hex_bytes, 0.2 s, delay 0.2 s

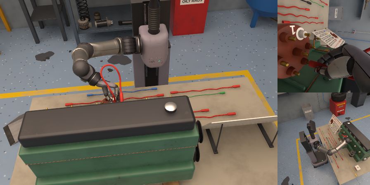R -142 814 726, 20 79 -58, 94 3 35, 8, tips 14 34 105, 18 55 107, 4 54 106, -9 31 49. Base. Camera 1102, -3 72 69, 100 4 0

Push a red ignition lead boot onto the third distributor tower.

800800800800800800FFF800800800800800800800800800800800800800800800
